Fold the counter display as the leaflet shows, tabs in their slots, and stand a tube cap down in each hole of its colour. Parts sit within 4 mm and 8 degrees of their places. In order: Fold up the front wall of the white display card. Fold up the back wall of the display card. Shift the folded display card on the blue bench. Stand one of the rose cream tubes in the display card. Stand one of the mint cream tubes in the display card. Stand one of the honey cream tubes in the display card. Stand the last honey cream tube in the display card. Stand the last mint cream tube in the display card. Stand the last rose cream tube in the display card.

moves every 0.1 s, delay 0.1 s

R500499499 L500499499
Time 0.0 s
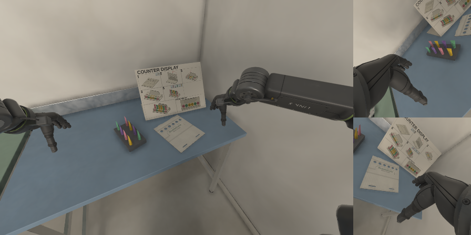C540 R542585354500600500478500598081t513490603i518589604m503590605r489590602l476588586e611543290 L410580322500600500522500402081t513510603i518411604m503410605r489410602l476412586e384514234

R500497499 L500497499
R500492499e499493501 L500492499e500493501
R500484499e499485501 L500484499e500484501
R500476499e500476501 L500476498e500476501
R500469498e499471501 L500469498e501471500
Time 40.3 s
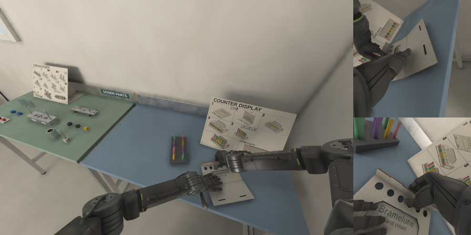C540 R557664350500600503495497600013t513526604i520552605m505552606r492534555l482533550e607572294 L537673317499600500415499448024t546413562i523379581m503372586r486378582l467397571e453608276

Rt500504500
Rt500504500
Rt500504500 Lm499512512
Rt500504500
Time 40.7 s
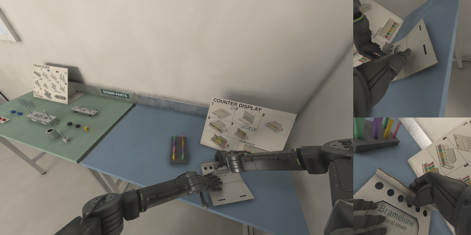C540 R557664350500600503495497600009t513531604i520552605m505553606r492534555l482533550e607572294 L537673317499600500415499448025t546413562i523379581m503372586r486378582l467397571e453608276

Rt500504500
Rt500504500 Lm499512511
Rt500500499i500499500m500498499 Lm499511511
Rt500504498i499496499m500496498r500500499l500500499
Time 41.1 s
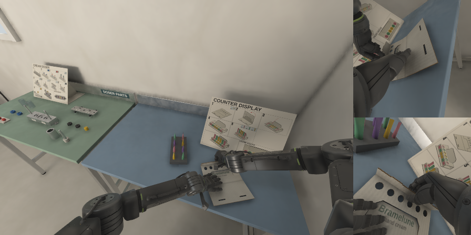C540 R557664350500600503495497600005t513535604i520552605m505553606r492534555l482533550e607572294 L537673317499600500415499447025t546413562i523379581m503371586r486378582l467397571e453608276

Rt501510495i499493498m500493497r500500497l501500498 Lm499512511
Rt501515493i498492497m500491496 Lm499511511
Rt501512495l501500498
Rr500500498l501500498 L498501499m499511510
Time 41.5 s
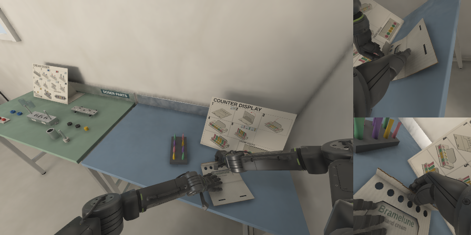C540 R557664350500600503495497600000t513539602i520550605m506551605r492534553l482533548e607572294 L537673317499600500415499447025t546413562i523379581m504371586r486378582l467397571e453608276

Ri499493498r500500498 L498491499
Rr500500498l500500498 L498480497497498504500
Rr500500498l500500498 L499472490497495502500m499510509
R497498500500501500500 L500470481497491500500m499509507
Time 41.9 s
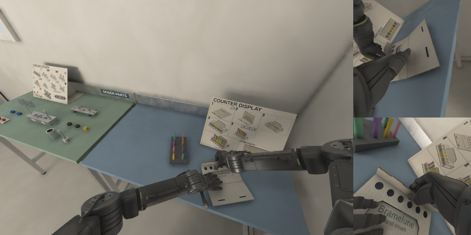C540 R557665349500600503495497600000t513539602i519549605m506551604r492534551l483533546e606572293 L537670316497600498416496447021t546413562i523379581m503379593r486378582l467397571e451608276

R492496504500503500500r500500498l500500498 L502478471497487498500m500495496
R488495509500506500500 L503488464497483498500m501490491
R486496513500509500500 L504496460496481497500m501489490e499519479
R486498514501511500500t502512495r500501499l500501499 L505498458496480497500m501494493
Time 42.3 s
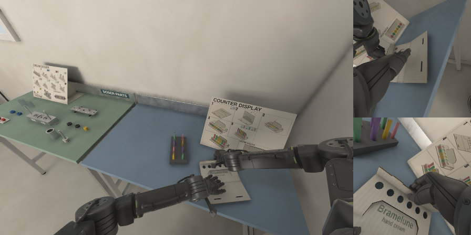C540 R555664351500600503499497600000t513539603i519549605m506550604r492534549l482533544e605572295 L538663307499600494424496435023t546413562i523379581m503375590r486378582l467397571e448610274

R487500512501510500500 L505499458496480496500
R489501508500508500500 L504499460497481497500
R493501505500506500500 L504499466497484497500
R495500503500504500500i499493497m499493497r500501499l500501500 L503499474498488498500
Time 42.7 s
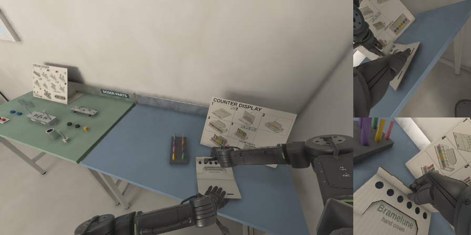C540 R551664355500600503510497599000t513539603i519550605m506550604r492534548l482534543e600574299 L539663294505599491441495420024t546413562i523379581m504372586r486378582l467397571e449617265

L502500483498492499500
L501500490
L500500495500498500500
hold
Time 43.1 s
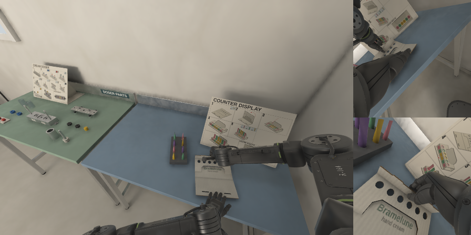C540 R550664356500600503512497599000t513539603i519550605m505550604r492535547l482535543e599575300 L540663289507599489448494414025t546413562i523379581m504372585r486378582l467397571e450621260

hold
hold
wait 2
Rt501508497i499495499m500495499 L492507500500503500500
Rt500502500i500499500m500499500 L485515502500506500500
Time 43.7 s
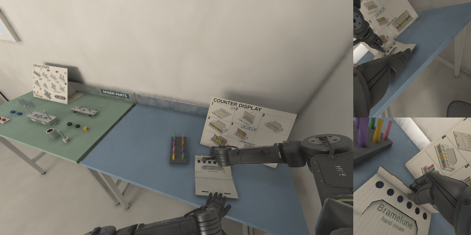C540 R550664356500600503512497599000t513539603i519550605m505550604r492535547l482535543e599575300 L540663289507599490449495414025t546413562i523379581m504372585r486378582l467397571e450621259

Rt500499500i500501500m500501500 L484522502500507500500
R499498499499500500500t500499500i500501500m500502500 L488525501e489499500
R499490499494499500500t500498499i500502499m500502499 L494525499m500501501
R500480500489497501500t500497500i500502500m500502500 L497523499
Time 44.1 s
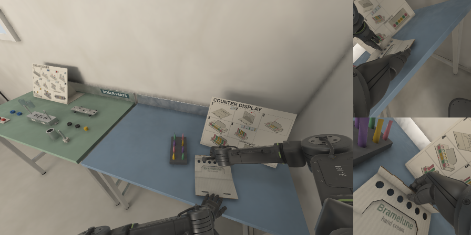C540 R550664356500600503512497599001t513537603i520551605m505552605r492535547l482535543e599575300 L537669289506599489444495418025t546413562i523379581m504371585r486378582l467397571e446621259

R500467505484497501500t500489501i500507500m500506500r500500501l500500501 L499516498
R500461513483497502500t500486501i500506500m500505500r500500503l500499503 Lm499503504r499501501
R501480524485498502500t500485500i500503500m500502500r500499503e488482514 Lr499502503
R501506531490499502500t500489499r500499506l501498505e476499519 Lr499503503
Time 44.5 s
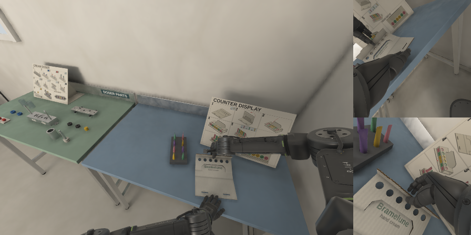C540 R551656358499599488510512599017t513527604i520556605m505557605r492535549l482535544e600569302 L536674290508599491443497418027t546413562i523379581m504368580r486375578l467397571e446622259

R501526527t500495500r500499504e474510517 L499505500497500501500r499504504
R500530516498500500500r500499504 Lm499507509r499504505
R500522506t500505500 Lm499508510r500506508
R500513500t500506500l500500501 Lm499509511r500507509
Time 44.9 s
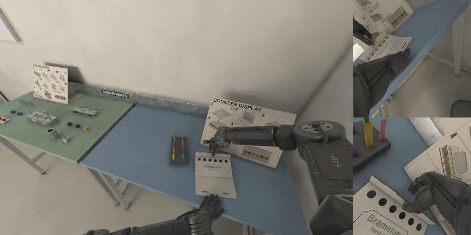C540 R551661365498598479508521597030t513514604i520557605m505556605r492534554l482533549e593569306 L536675290508599492443498418027t546413562i523379581m504366579r485375577l467397571e446622258

R500506499t500507500 Lm500509512
Rt500507500 Lm500510512
Rt500506500 Lr500508509
Rt500506499 L498504498m500512514r500509510
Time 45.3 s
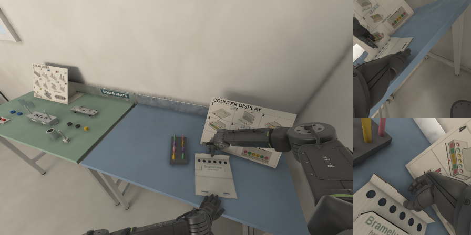C540 R551664366498598479508521597025t513519605i520557605m505556605r492533555l482533550e591571307 L536674290508599492443498418027t546413562i523379581m503366580r485375578l467397571e445622258

Lm500512514
Rt500506499 Lm500513514r500509510
Lm500513514r500510510
R500499498 Lm500514514r500510511
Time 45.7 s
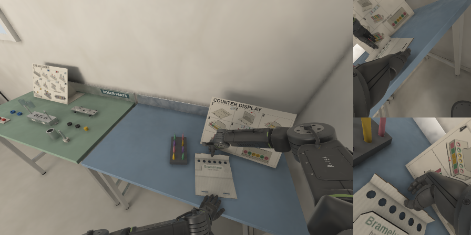C540 R551664366498598479508521597022t513521604i520557605m505556605r492533555l482533550e591571307 L536674290509599492443499418027t546413562i523379581m503368581r485376579l467397571e445622258

R500500493505500499500
R500501487511500499500 Lm500514514r500510510
R499501482516500499500 Lr500509510
R499501480518500499500t500499500 Lm500514514r500510510
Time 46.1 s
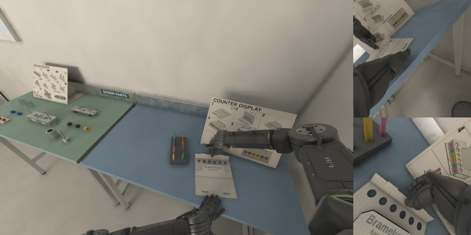C540 R551664364499599483509517598019t513525604i520557605m505556605r492533555l482533550e593572306 L536674290509599493443499418026t546413562i523379581m504369583r485377581l467397571e445622258

R499501481517500499500t500497500 Lm500515515r500509509
R498501484515500499500 Lm500516515r501511511
R498501488512500499500t500497500 Lr500510509
R499501491509500500500t500498501 Lm500515514r500509508
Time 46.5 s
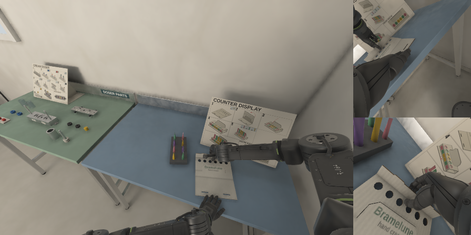C540 R551665360500600502509498600020t513523604i520557605m505556605r492533555l482533550e598575301 L536674290509599493443500418025t546413562i523379581m504370585r485379582l467397571e445622258

hold
Lm499514513
hold
Lm498514513r499508507
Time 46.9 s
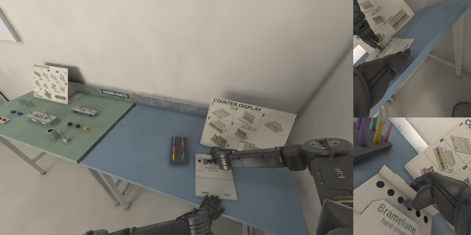C540 R551665358500599510509490599022t513522605i520557605m505556605r492533555l482533550e600577299 L537674290509599494443500418025t546413562i523379581m505371586r486380583l467397571e445622258

hold
hold
R500499494503501499500 Lr498508507
R499498489505502499500 Lm498514513
R499498486500502500500 Lr498507507
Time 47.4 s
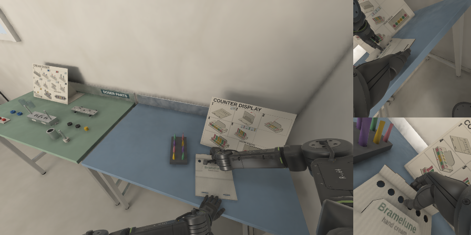C540 R551665357501599512509488599022t513522605i520557605m505556605r492533555l482533550e600577299 L537674290510599494443500418025t546413562i523379581m504371586r486380583l467397571e445622258

R499499487493501501500t500500499e502493501
R499500490485500501500m500499500 Lm498514512
R499501492481500501500i500497500m500497500 Lr499506506
R499502493479500502500i500495500m500495499 Lr498505505
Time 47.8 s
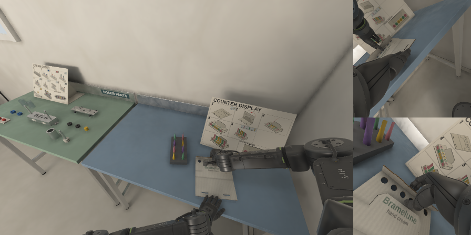C540 R551665353500600504510496599026t513522604i520561606m506561606r492533555l482533550e601576298 L537674290510599494443500418025t546413562i523379581m504371586r485380584l467397571e445622258

R500502493478500502500i500494500 Lm497514512
R499502493478500503500i500492499m499492498 Lr498504504
R499502495478500502500i499491498m499490497
R498504496478500502500t500500501i499490498m499489497 Lm496512511r497503503
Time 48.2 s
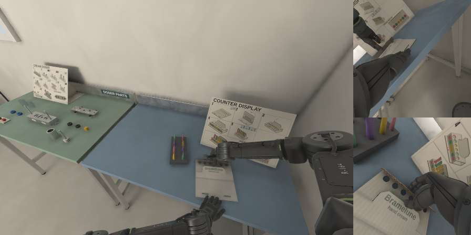C540 R551665352498598481511519598027t513522604i521560606m506563607r492533555l482533550e599573302 L537673290510599494442501418024t546413562i523379581m505373587r486381584l467397571e445622258

R499505496479500502500m500488497 Lr497502502
R499504496484500502500i499491498m500487497e489497509 Lm495511511
R499503496m500496499e493497506 Lm495512511r497501501
Ri499493498m500503501 Lm495511511
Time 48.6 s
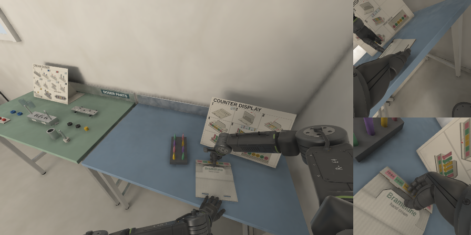C540 R551666351496592461510539592018t513522605i520555605m505551604r492533555l482533550e596571305 L537674290510599494442501418024t546413562i523379581m505372587r486380584l467397571e445622258

Rm500506501 Lm494512511r497501501
Ri499500500m500505501 Lm494512510
Ri500502501m500505502 Lm494511510r496501501
Ri500503501
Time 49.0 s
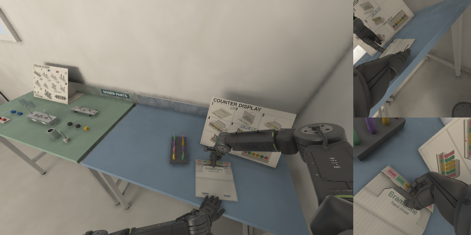C540 R551666350496591460510541591017t513522605i519551604m505554604r492533555l482533550e595570306 L537673290510599494442501418024t546413562i523379581m505372586r485379583l467397571e445622258

Ri500504501m500505502 Lm494512510r497501501
Ri500505501 Lm493512511
Ri500505501m501506502 Lr498501501
R500503500i501506502 Lm493512511
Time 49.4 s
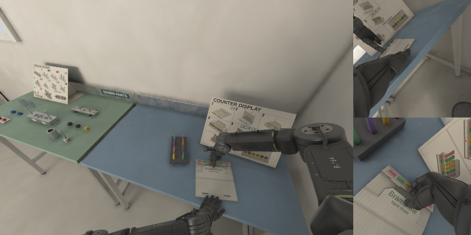C540 R551665350496591460510541591019t513522605i519552604m505554604r492533555l482533550e595570306 L537673290510599494442500418025t546413562i523379581m505371586r484379582l467397571e445622259

R500504501i501506502 Lm493512511
R500505501i501507502m501506503
R500504501i501507502
R501498498504500500500i501508502 Lr499501501
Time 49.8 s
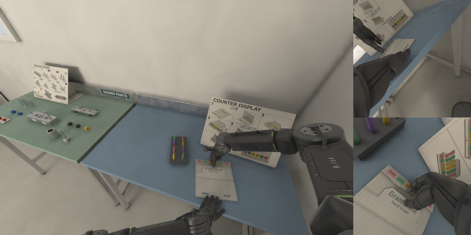C540 R551666350496591460510541591020t513522605i519554605m506556605r492533555l482533550e594570307 L537674290510599494442500419025t546413562i523379581m504371585r484378582l467397571e445622259

R501490496510500499500m500506502
R501477498515500499500i501507501
R501466502518500499500 Lm493512511
R501459513515500499500i500498499 Lr500501501
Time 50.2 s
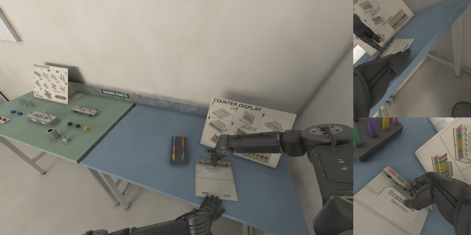C540 R551662349497595470510530595027t513522605i520561607m506562607r492533555l482533550e598569304 L537674290510599493442500418025t546413562i523379581m504371585r484378581l467397571e445622258

R502459525511500499500i500496499m499498500 Lr501502502
R504471538i500496499m500496499 Lm494513513
R504488547500500500500m500495498e483493515 Lm495513513
R504510540 Lm495514514r502502503
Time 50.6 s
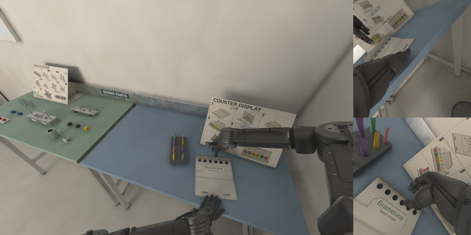C540 R552651358498598481511519598024t513522605i520558605m505560607r492533555l482533550e601565302 L536674290509599493442500418026t546413562i523379581m502370584r484377580l467397571e445622259

R502527526 Lm495513512r502503503
R501534511 Lr502503504
R500533502 Lm495513512
R499524499 Lm495514513
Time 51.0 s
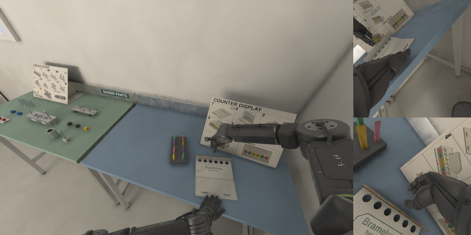C540 R553658367498598479510521597023t513522605i520557605m506557605r492533555l482533550e595567306 L537673290509599493442500418025t546413562i523379581m503370584r485378581l467397571e445622258

R499515499 Lm496515514r502503504
Lr502503503
R500503499 Lr502504504
Lm496516514
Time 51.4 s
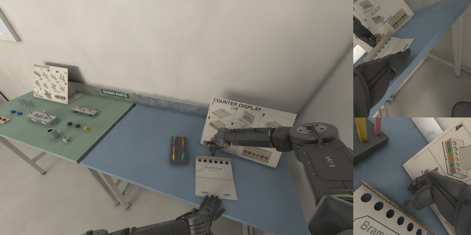C540 R553663367498598479510521597023t513522605i520557605m506557605r492533555l482533550e592571307 L537673290509599493442500418025t546413562i523379581m503370584r485378581l467397571e445622258

hold
Lm496516514
Lm496516514
R499502499
R499507498501501500500
R499512496503501500500 Lm496516515
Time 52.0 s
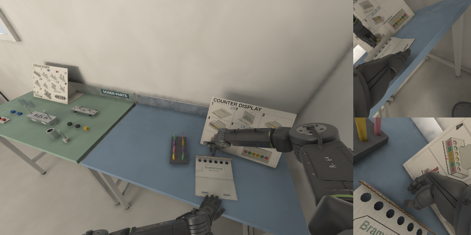C540 R553664366498598480510521597023t513522605i520557605m506557605r492533555l482533550e592571307 L537673290509599493443500418025t546413562i523379581m503371585r485378582l467397571e445622258

R499513494
R499507491501500500500
R499496490497500500500
R499485488494500500500e505488500
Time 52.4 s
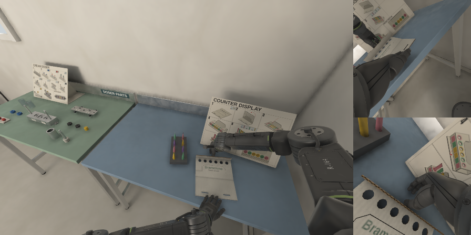C540 R553667365497598482511518598021t513523605i520557605m506557605r492533555l482533550e592573306 L537673290509599493443500418025t546413562i523379581m503370585r485378582l467397571e445622258

R498477484493500500500e510483497
R497472478494499500500t499495500e515480494
R496471471e519483490
R496474467t499491501e521485487
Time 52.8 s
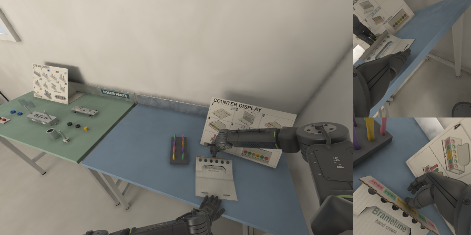C540 R552660360497597475511525596016t513529603i520557605m506557605r492533555l482533550e595569305 L537674290510599494443500418025t546413562i523379581m504371585r485378582l467397571e445622258

R497480469t499489502e518488488 Lm496517514
R498487475t499489502
R498492484t500492501
R498496490
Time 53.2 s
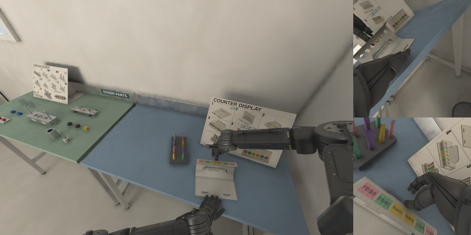C540 R551653351497597474510526596025t512520605i520557605m506557605r492533555l482533550e601564302 L536673290510599494443500418025t546413562i523379581m503371585r485378582l467397571e445622258

Rt500497500
Rt500499500
R499499499t500501500 Lr501502503
Rt500502500 Lm497517515
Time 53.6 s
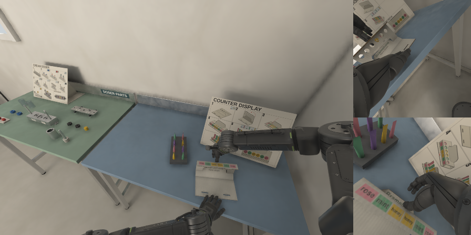C540 R551652349498597474510526596027t512517605i520557605m506557605r492533555l482533550e602564301 L537673290510599494443500418025t546413562i523379581m504371585r486379582l467397571e445622258

hold
Rt501502500 Lr501503504
Lr501504504
R499500498499500501500t501496500i500505500m500505500 Lr500505505
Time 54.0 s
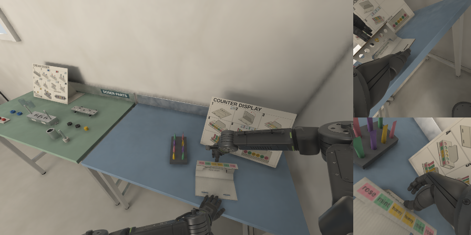C540 R551652349497597474510526596024t512520605i520557605m506557605r492533555l482533550e602564301 L536673290509599494443500418025t546413562i523379581m504371585r486378582l467397571e445622258

R499501493497500501500t501488500i500510500m500511500 Lm496517515r500506506
R498502489494500501500t501480499i500515500m500516500 Lr500502501
R498505487492500501500t501474498i500517500m500518500 Lr500501500
R497509488491500501500t501476497
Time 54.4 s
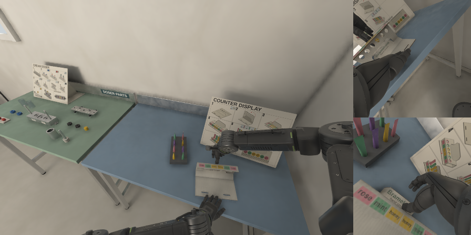C540 R551653347497595470510530595047t513509605i520569606m506569605r492533555l482533550e603564300 L537673290510599494443501418024t546413562i523379581m504372586r486380584l467397571e445622258

R498512490491500501500t501482497 Lr500501500
R498514492491500501500 Lm496516514r499501500
R499515494491501500500t502495499 Lr499501499
R499515494t501500500 Lr499501499
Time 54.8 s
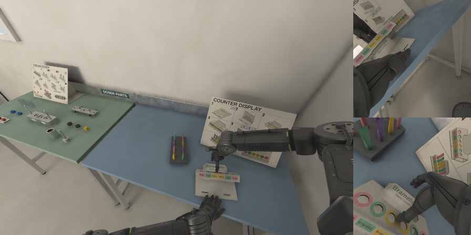C540 R550656343495592460510540591076t514490602i520578605m506579605r492533555l482533550e601565302 L537673290510599494443501418025t546413562i523379581m504372586r486379583l467397571e445622258

R499512491501500499500t500503501 Lm496516514r499501499
R499508487508500499500t499505501 Lr499501498
R499502482515500498500t499505501 Lr499500497
R498498480520500498500t499505500 Lm496516514r500503500
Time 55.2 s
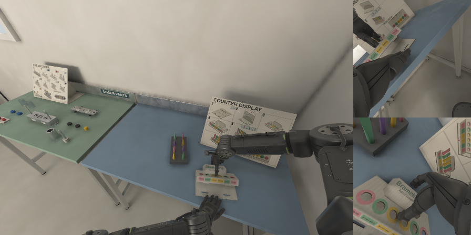C540 R550660340496592462510539592072t514493603i520578605m506579605r492533555l482533550e600567302 L537673290510599494443500418025t546413562i523379581m504371585r485378582l467397571e445622258

R498495480522500498500t499505500 Lr500501498
R497494481523500498500t499504500 Lr500500499
R497494480523500498500e509508488
R496495478523500498500t499502500 Lm497517515r500499501
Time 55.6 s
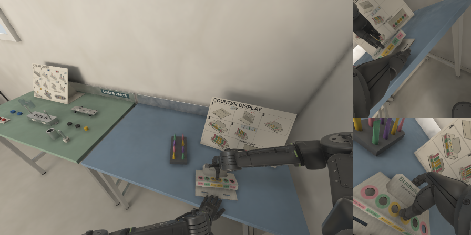C540 R550659335499599485511515598068t513500604i520581605m506580605r492533555l482533550e605569297 L537673290510599493443500418025t546413562i523379581m503370585r485380580l467397571e445622258

R496496475521500498500t499502500i499496500m500499500 Lr500500502
R496497473518500499500i499495501
R496498473513500499500t500501500i499494501 Lm497518515
R497499477508500500500i499493501m499498500
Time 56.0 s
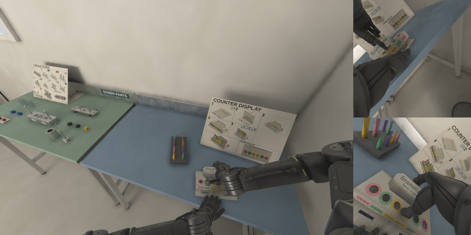C540 R549658329501600508511492599066t512502604i520582604m506580605r492533555l482533550e607573293 L537674290510599493443500418025t546413562i523379581m504371585r485379581l467397571e445622258

R498500484t500501501i500493501 Lr500500502
Ri500493501m500497500
R499501496t500499501m500497500
Rt500497500 Lr501500500
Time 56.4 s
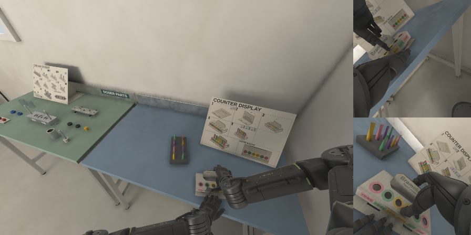C540 R548657324501599513512487598063t512503604i520579605m505579605r492533555l482533550e608575292 L537674290510599493443500418025t546413562i523379581m504371585r485377581l467397571e445622258

Lr500501501
Rm500498500 Lm497518515
Rt502507500i500496501
Rt502510500 Lm496518516r500501501
Lr500500499
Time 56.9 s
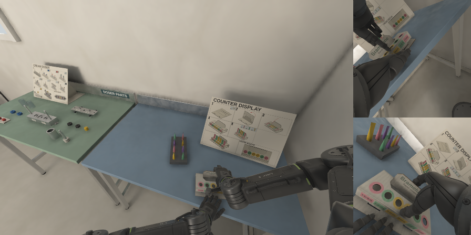C540 R548657324501599513512487598064t512501604i520578605m505579605r492533555l482533550e608575292 L537674290510599494443500418025t546413562i523379581m504371585r485378582l467397571e445622258

hold
hold
hold
hold
Lm497518515
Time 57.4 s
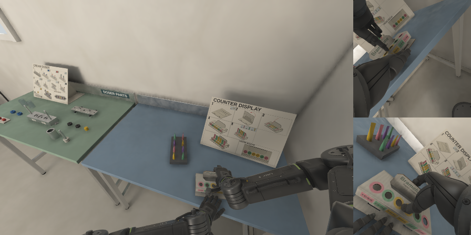C540 R548657324501599513512487598055t514510604i520578606m505578605r492533555l482533550e608575292 L537673290510599494443500418025t546413562i523379581m504371586r485378582l467397571e445622258

Lr500500498
Lr500500498
Lr499500498
Lr499499497
Lr499499496
Lr499498495
Lr499498495
R500501499 Lr500500499
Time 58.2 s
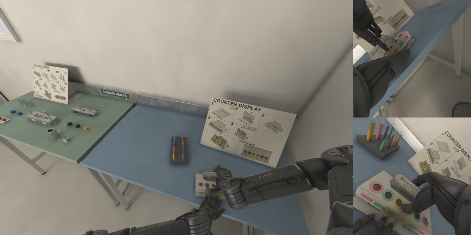C540 R548657324501599513512487598055t514510604i520578606m505578605r492533555l482533550e608575292 L537674290510599494443500418025t546413562i523379581m504371585r485377579l467397571e445622258

R500502499 Lr501502504
R500503499 Lr501503505
Lm496518515
Lr500499500
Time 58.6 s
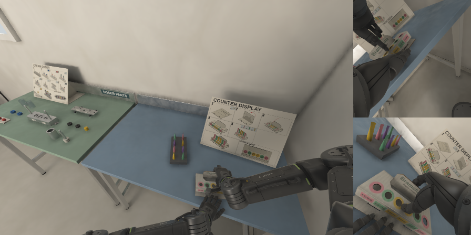C540 R548658324501599513512487598055t514510604i520578606m505578605r492533555l482533550e608575292 L537674290510599493443500418025t546413562i523379581m504371585r485378581l467397571e445622258

Rt500501500 Lr500500501
Rt500502501
hold
Lr500502502
R499501499500499499500t499500500
